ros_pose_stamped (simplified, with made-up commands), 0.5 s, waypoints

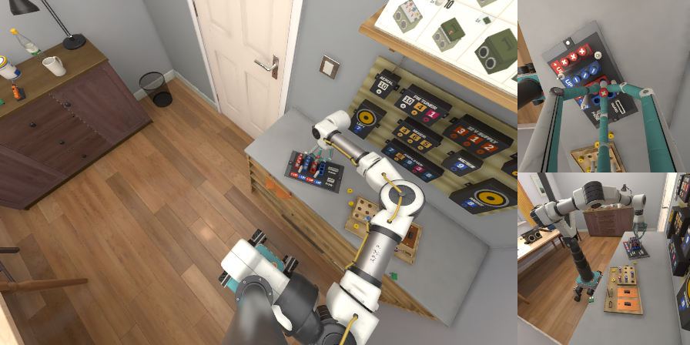R 630 113 101, 1 -1 -100, 78 -63 1, 12, tips 0 -13 199, 11 6 199, -9 6 199. Base. Camera 51 35 1045, 31 26 -92, 63 -77 0
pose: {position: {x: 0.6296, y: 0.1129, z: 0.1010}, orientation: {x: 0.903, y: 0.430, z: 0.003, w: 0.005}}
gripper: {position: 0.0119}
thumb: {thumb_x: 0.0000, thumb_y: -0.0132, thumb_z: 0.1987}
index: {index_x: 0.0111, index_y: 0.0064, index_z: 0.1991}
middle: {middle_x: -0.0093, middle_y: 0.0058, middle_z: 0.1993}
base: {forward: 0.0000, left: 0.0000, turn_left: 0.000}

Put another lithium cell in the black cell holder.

pose: {position: {x: 0.6288, y: 0.1132, z: 0.0817}, orientation: {x: 0.903, y: 0.430, z: 0.000, w: 0.010}}
gripper: {position: 0.0000}
thumb: {thumb_x: 0.0000, thumb_y: -0.0011, thumb_z: 0.1946}
index: {index_x: -0.0048, index_y: -0.0031, index_z: 0.1921}
middle: {middle_x: 0.0078, middle_y: -0.0046, middle_z: 0.1916}
base: {forward: -0.0001, left: 0.0000, turn_left: 0.000}
